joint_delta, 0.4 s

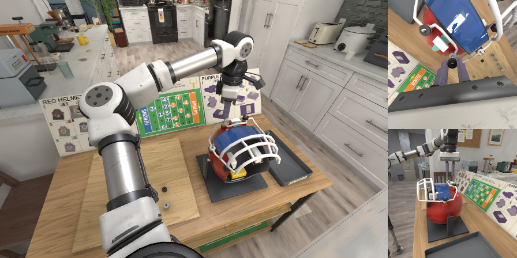R joints -7 106 79 93 73 100 40, 625 -347 339, 0 0 -100, -77 63 0, 21. Torso joints 684. Base. Head -25 43. Camera 245 -36 701, 66 -31 -68, -43 -90 0

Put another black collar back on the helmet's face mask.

R497494505509507492499479 B500500500 E499500
